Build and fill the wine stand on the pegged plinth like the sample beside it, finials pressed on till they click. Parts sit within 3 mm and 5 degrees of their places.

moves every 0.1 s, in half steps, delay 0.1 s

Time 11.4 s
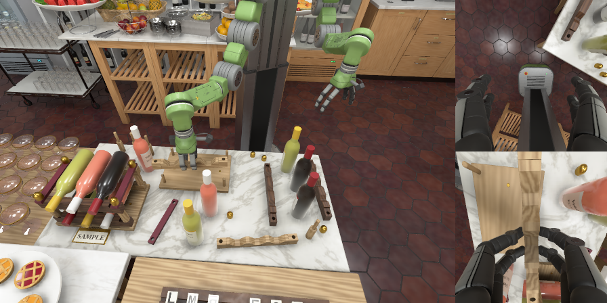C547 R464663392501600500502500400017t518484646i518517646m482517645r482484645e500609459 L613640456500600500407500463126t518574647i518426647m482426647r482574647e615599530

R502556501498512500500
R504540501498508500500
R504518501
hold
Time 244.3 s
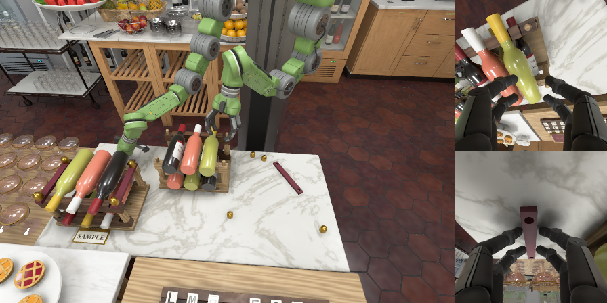C547 R379693424450586500501500400025t519479646i518520646m482515646r482485646e456631487 L493637407480596482589510456044t518530646i518470646m482470647r482530647e552620461

Rt500536478i500453466m500456465r500544465
Rt500535480i500456469m500464472r500536472
R502500501
hold
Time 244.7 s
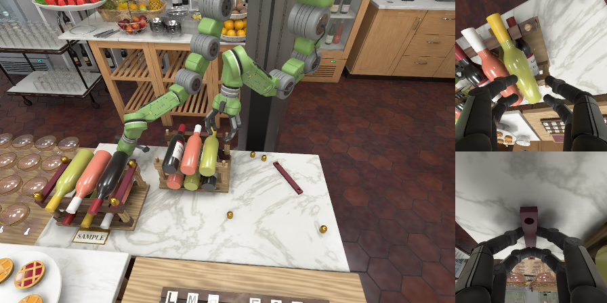C547 R379694425450587500501500400015t518484645i518514644m482504641r482495641e456631487 L493637407480596482589510456044t518530646i518470646m482470647r482530647e552620461

hold
R502488501
R502472501
R500444500499494502500t500531482i500458471m500467475r500533476
R500420502499486502500t500526487i500464479m500474483r500527483
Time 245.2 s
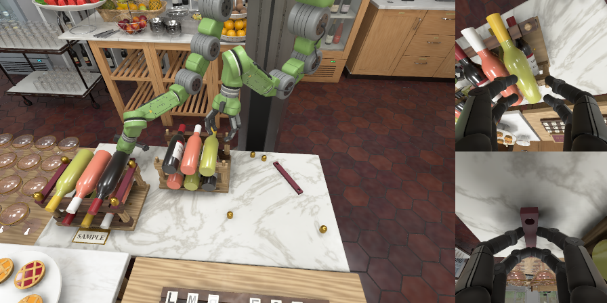C547 R379690425450587499501500400015t519484645i518515644m482504641r482495641e456631487 L493637406480596482589510456044t518530646i518470646m482470647r482530647e553620461

R501400504500478500500t500520492i500472486m500481490r500519490
R501388504500472500500t500520491m500480489r500520489
R500384502499468502500t500524488i500467481m500476485r500525485
R500384502499466502500t500528485i500463477m500471480r500529481
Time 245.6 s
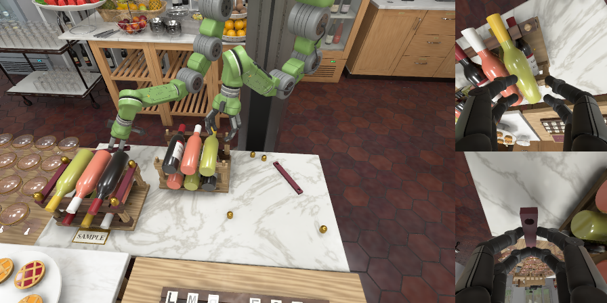C547 R379670425450586490518499402016t519483645i518515645m482505642r482494642e457632490 L493637407480596482589510456044t518530646i518470646m482470647r482530647e553620461

R500384502500464502500t500531482i500459472m500467475r500533476
R501384504500462500500t500534479i500456468m500464471r500536472
R505386503500460500500
R509390504499460502500t500533480
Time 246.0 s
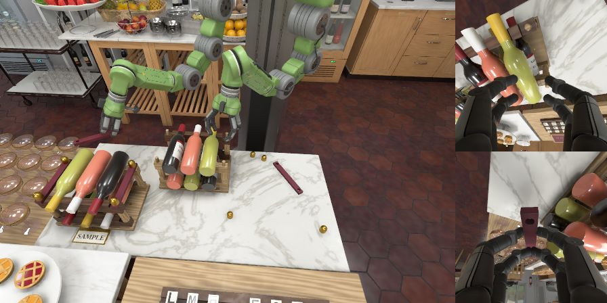C547 R379647425454585477543499410015t519484645i518515645m482504642r482495642e455628492 L493637407480596482589510456044t518530646i518470646m482470647r482530647e552620461

R525396502499462502500
R546406501498462500500
R568424499498460500500
R586446499500460502500
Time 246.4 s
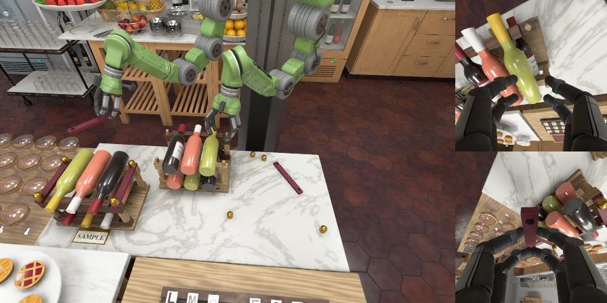C547 R386627425461584463566498425015t519484645i518515645m482504642r482495642e452622492 L493637407480596482589510456044t518530646i518470646m482470647r482530647e553620461

R600468497500460502500
R607486498500460500500
R611498497498460500500
R613504496498462500500
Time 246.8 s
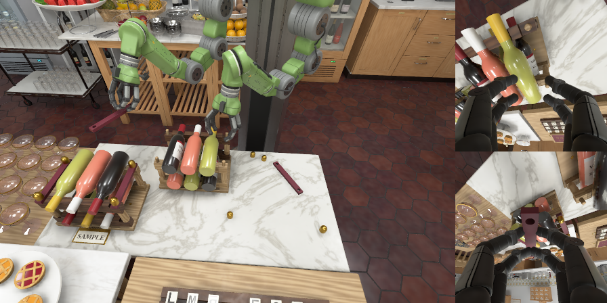C547 R406621424471584453585499447015t519484645i518515645m482504642r482495642e458622494 L493637407480596482589510456044t518530646i518470646m482470647r482530647e552620461

R611520497500462500500
R604536496500462500500
R586562499500464500500
R566582500500466500500
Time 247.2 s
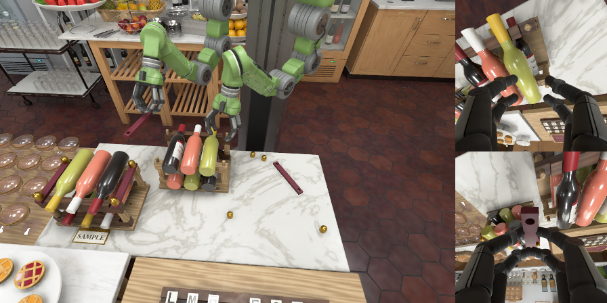C547 R425624423482583447595500468015t519484645i518515645m482504642r482495642e467628500 L493637407480596482589510456044t518530646i518470646m482470647r482530647e552620461

R541586500500472498500t499531483i500458471m500467475r500533476
R521576501500478498500t499525487i500464478m500473482r500527482
R507558502498486500500t499520491i500471485m500480488r500520489
R503540503498490500500t500515495i501478491m500487494r500513494
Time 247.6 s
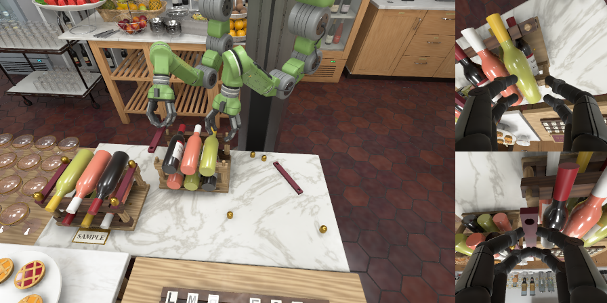C547 R435642423494583445599500489015t518484645i518515645m482505642r482495642e473637507 L493637407480596482589510456044t518530646i518470646m482470647r482530647e552620461

R502520501m500487493
R502506501i500478490
hold
Rt500515494i500480491m500488494r500512494
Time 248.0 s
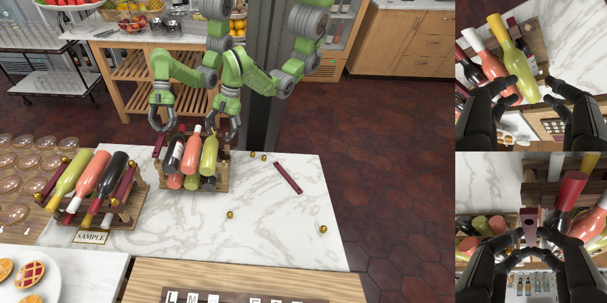C547 R436646423496583444600500492016t518483646i518515645m482505643r482494643e474639510 L493637407480596482589510456044t518530646i518470646m482470647r482530647e552620461

Rt500513495i500481492m500489495r500510495
R500504502504502501500i500482492m500490495
R499510502506504500500i500483492r500509495
R500510502t500512495i500483493m500491496r500509496
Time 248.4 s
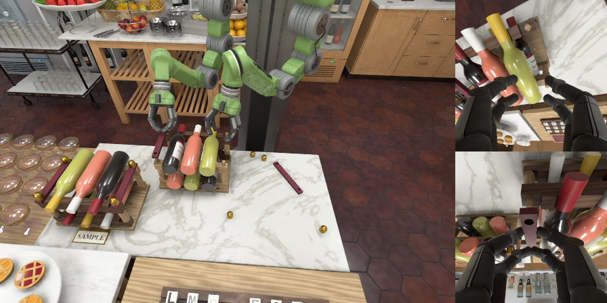C547 R435647423495584445600500491017t518483646i518515645m482505643r482494643e474639510 L493637407480596482589510456044t518530646i518470646m482470647r482530647e552620461

R502508501i500484493
R503506503r500509496
R500506502
R500506502
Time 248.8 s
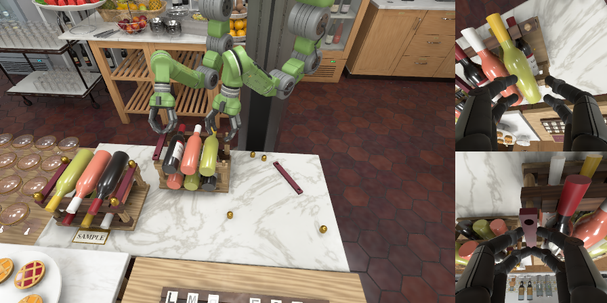C547 R435649423495584446600500490017t518483646i518515645m482505643r482494643e474639510 L493637407480596482589510456044t518530646i518470646m482470647r482530647e552620461

R502506501
R502506501
R502506501
R502508501
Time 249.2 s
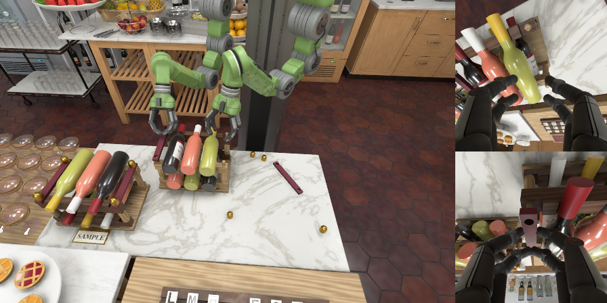C547 R435651423495584446600500490017t518483646i518515645m482505643r482494643e475640510 L493637407480596482589510456044t518530646i518470646m482470647r482530647e552620461

R500508502
R500504502
R500500502
hold
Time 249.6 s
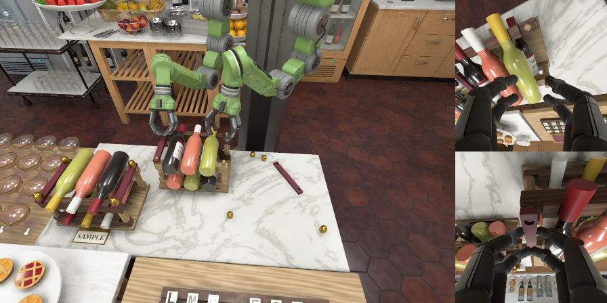C547 R435652423495584446600500490017t518483646i518515645m482505643r482494643e475640511 L493637407480596482589510456044t518530646i518470646m482470647r482530647e552620461

hold
R500510502
R500520502
R500522502
R500514502
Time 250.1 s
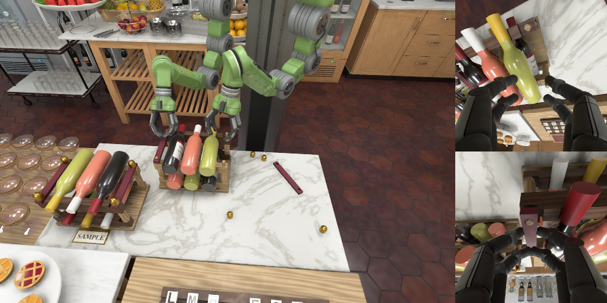C547 R435654423495584446600500490017t518483646i518515645m482505643r482494643e476641512 L493637407480596482589510456044t518530646i518470646m482470647r482530647e552620461

R500506502
Rt500513494i499481492m500489494r500511494
Rt500516493i499476489m500485492r500515492
Rt500519491i499472486m500481489r500519489
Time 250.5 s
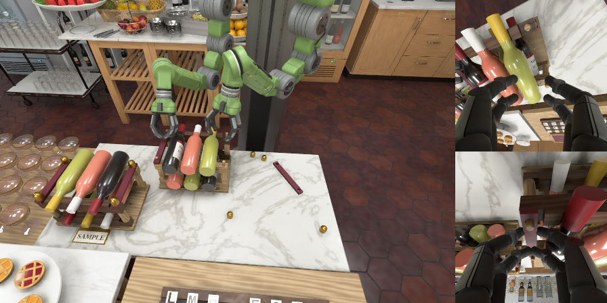C547 R435656423495584446600500490017t518483646i518516645m482505643r482494643e476641512 L493637407480596482589510456044t518530646i518470646m482470647r482530647e552620461

Rt500516493i500477489m500484491r500516491
R500500502t500505498i500492497m500494497r500506497
Rt500499500i500501500m500501500r500499500
R500498502t500498500i500501500m500502500r500498500
Rt500498500i500501500m500502500r500498500
Rt500498500i500502500m500502500r500498500
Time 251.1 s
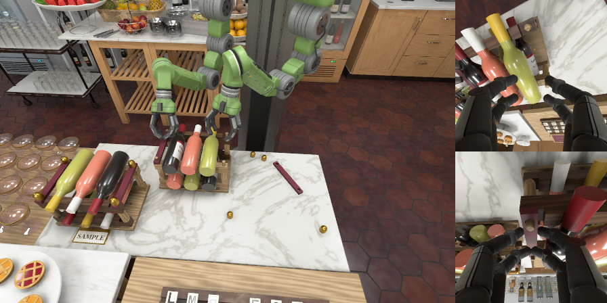C547 R435656423495584446600500490020t518481646i518518646m482507643r482492643e476641512 L493637407480596482589510456044t518530646i518470646m482470647r482530647e552620461

Rt500497500i500502500m500502500r500498500
Rt500499500i500502500m500502500r500498500
Rt500501500m500503501r500497501
R502496501t500501500m500509502r500492502 L505502503t500498500i500503500m500503500r500497500
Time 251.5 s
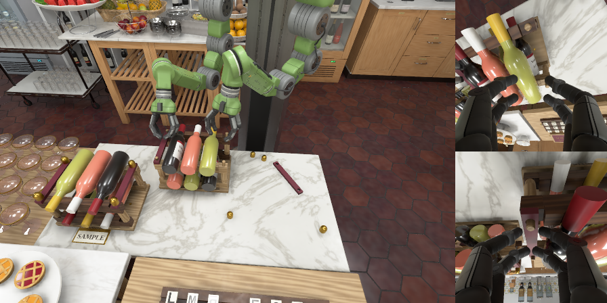C547 R435656423495584446600500490025t518479646i518520646m482509643r482490643e476641512 L493637407480596482589510456044t518530646i518470646m482470647r482530647e552620461

R502476501t500499501i500501501m500510503r500491503 L521514503498494499500t500495500i500505500m500505500r500495500e518510512
R502456501m500509503r500492503 L544528503494486500500m500505500r500495500e533522525
R502452501r500495502 L567546506491478498500t500496499i500506498m500507498r500493498e550538543
R504466501m500503501r500497501 L585560509489470497500t500485496i500522493m500522493r500478493
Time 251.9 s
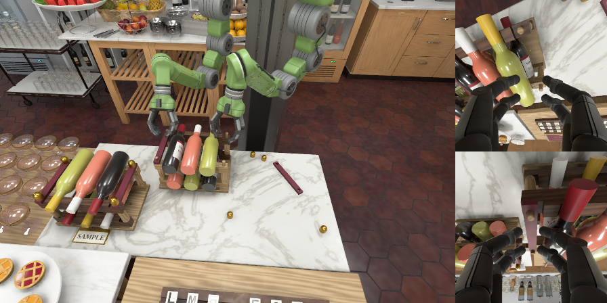C547 R435650423495584446600500490027t518479647i518521647m482519646r482481646e475640511 L498641407482596478592509461035t518525646i518474646m482474647r482526647e556622464

R502480501m500502500r500498500 L589562508486466495500t500496499i500506499m500506499r500493499
L587560509484464496500t500503501i500495502m500495502r500505502
L582560508484462496500
L581560508484462494500
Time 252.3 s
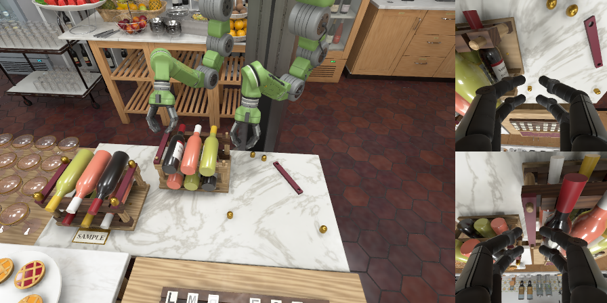C547 R435647423495584446600500490027t518479647i518521647m482521647r482479647e474639509 L516654408491593465599504484025t518521646i518480645m482481645r482519646e568632475

L578558507486464493500
L578556507486464495500
L580558506484462496500
L582560508484462496500
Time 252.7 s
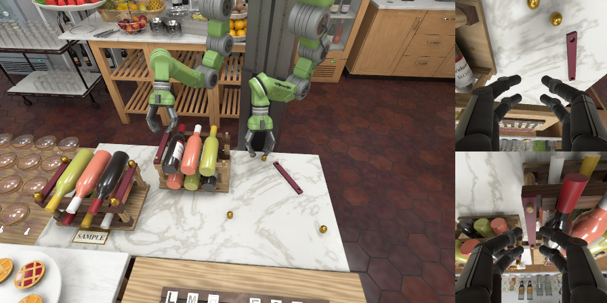C547 R435647423495584446600500490027t518479647i518521647m482521647r482479646e474639509 L533666409504589455600500510032t518524646i518476646m482476646r482524647e579638486

L584562507484464496500
L586562507486466495500
L576554507488470495500
L564544507489476497500
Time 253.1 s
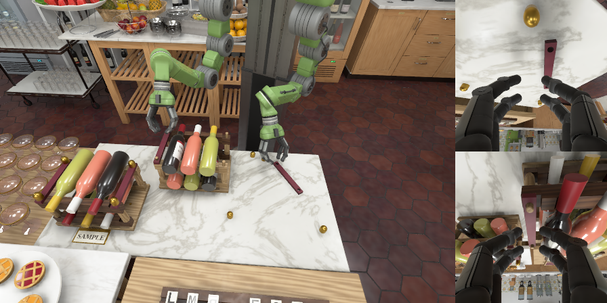C547 R435647423495584446600500490027t518479647i518521647m482521647r482479646e474639509 L548677410517585450595499531033t518524646i518476646m482476646r482524647e588641497

L547532505491484498500
L534524504496490499500
L517512502498494499500
L507504502
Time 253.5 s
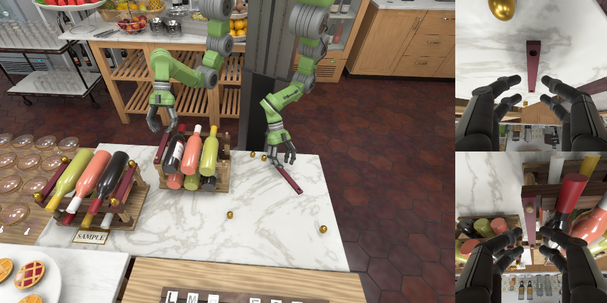C547 R435647423495584446600500490027t518479647i518521647m482521647r482479646e474639509 L560685411525582448590500544033t518524646i518476646m482476646r482524647e592640503

hold
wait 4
L499500502
hold
hold
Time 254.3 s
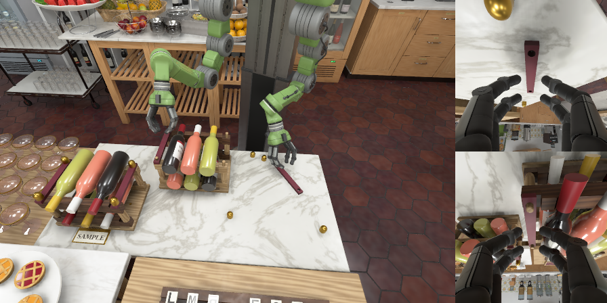C547 R435647423495584446600500490027t518479647i518521647m482521647r482479646e474639509 L560685411526581448590500545033t518524646i518476646m482476646r482524647e592640503

hold
L502522501
L502542501502500501500t500498500i500502500m500502500r500497500
L502544501t500496499i500506498m500507498r500493498
